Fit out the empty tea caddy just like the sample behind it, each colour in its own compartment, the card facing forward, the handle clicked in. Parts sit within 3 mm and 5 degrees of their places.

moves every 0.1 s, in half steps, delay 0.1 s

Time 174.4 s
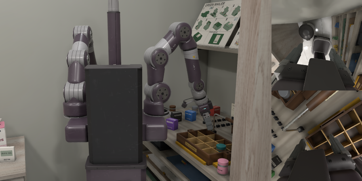C512 R589623611529595512499513401084e549504595 L431615671500600499600500501094e428507625

R484502634495472516500
R484500636495472512500
R481504632497472510500
R483504628497472508500
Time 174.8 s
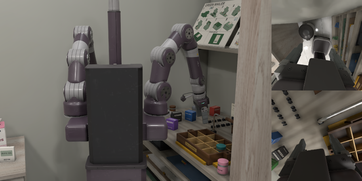C512 R587624634517598512515510402084e551506606 L432615671500600499600500501094e428507625

R487504626497472506500
R489504625498472504500
R491504625498474500500
R491504623496474496500
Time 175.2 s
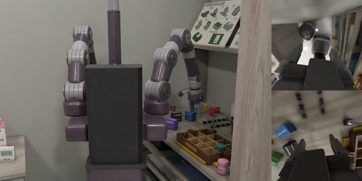C512 R584625660510599511533507406084e552513620 L432615671500600499600500501094e428507625

R491504623495474492500
R493504625495474490500
R493502623497474492500
R492502617499474494500
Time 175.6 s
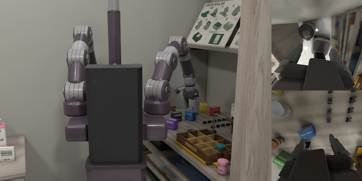C512 R583626686512599508550501413084e550524635 L432615671500600499600500501094e428507624

R494502593504480496500
R495502563504486498500
R497500530
hold
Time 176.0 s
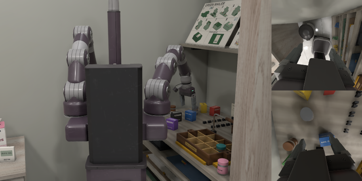C512 R581627706514599510562499422084e549535645 L432616671500600499600500501094e428507624

R500498500
hold
R500498496500500502500
R502498474495500508500
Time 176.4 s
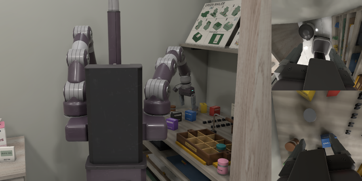C512 R581627707514599511563500422084e549536645 L431615671500600499600500501094e428507624

R506500449489502515500
R508500435487504517500
R509500439487502517500
R503498462491502513500
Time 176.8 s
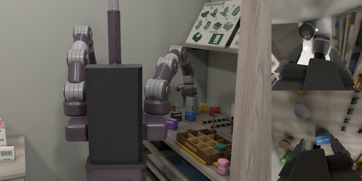C512 R583627699505600505562501421084e552534643 L432615671500600499600500501094e428507624

R499498484
R498498496498500500500
hold
hold
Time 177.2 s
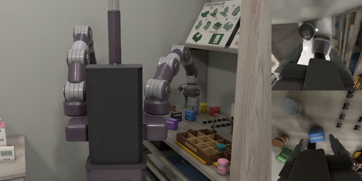C512 R583627694500600501561501421084e554534641 L432615671500600499600500501094e428507624

hold
hold
hold
R498496498
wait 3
R498506496
R498516496
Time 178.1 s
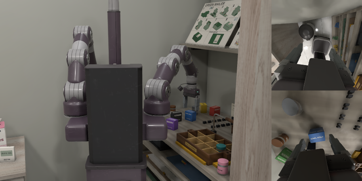C512 R583627694500600500561500421084e554534641 L432615671500600499600500501094e428507624

R498526496
R498532498
R498526498
R500514498
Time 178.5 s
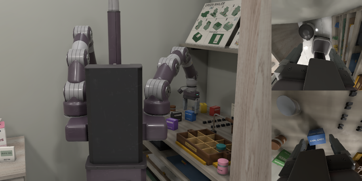C512 R583632694500600500561500421084e555537642 L432615671500600499600500501094e428507624

hold
hold
R498498498500500500474
R498498498
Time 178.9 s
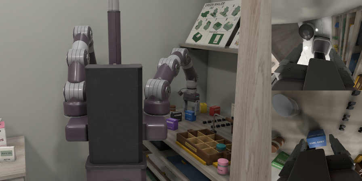C512 R583634694500600500561500421084e555538643 L432615671500600499600500501094e428507624

hold
R498496498500500500497
hold
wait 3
R498480498
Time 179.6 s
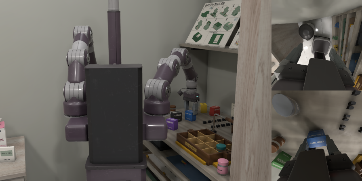C512 R583634694500600500561500421058e555538643 L432615671500600499600500501094e428507624

R498458496
R499434486500502498500
R500420472
R497428440500504500500
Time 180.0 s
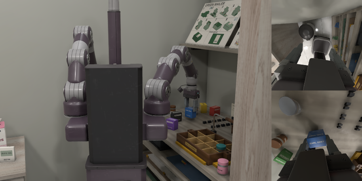C512 R583627693500600500561500421058e554533641 L432615671500600499600500501094e428507624

R496446408498508500500
R496460384498510500500
R497464374498510500500
R495468370498510502500
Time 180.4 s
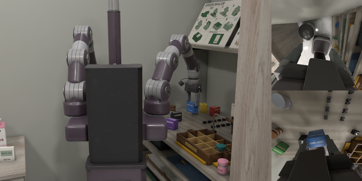C512 R583615677501600500557500418058e551518629 L432615671500600499600500501094e428507624

R495468372498510502500
R495470372498510500500
R495474370498510500500
R495488370498510500500
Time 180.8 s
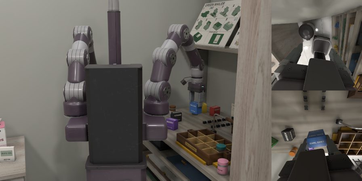C512 R582609651500600501551501414058e548505611 L432615671500600499600500501094e428507625

R497500370498510500500
R495510370498510500500
R495516370498512500500
R495520370496512500500
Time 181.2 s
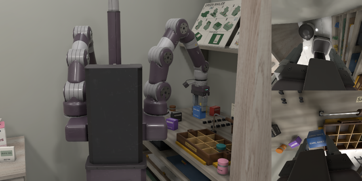C512 R582609624500600501545501411058e544499597 L431615671500600499600500501094e428507625

R497520370496510500500
R497520372498510500500
R495520378498510500500
R496516404498508498500
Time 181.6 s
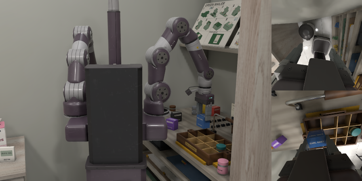C512 R581613598500600501538501407058e543499587 L431615671500600499600500501094e428507625

R496510432
R497504464496502500500
hold
hold
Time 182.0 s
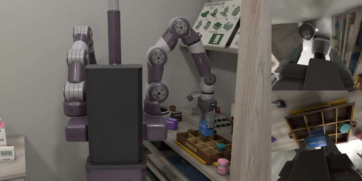C512 R581616583500600500534500406058e544499581 L431615671500600499600500501094e428507625

hold
hold
R498510498
R496526500500500498500
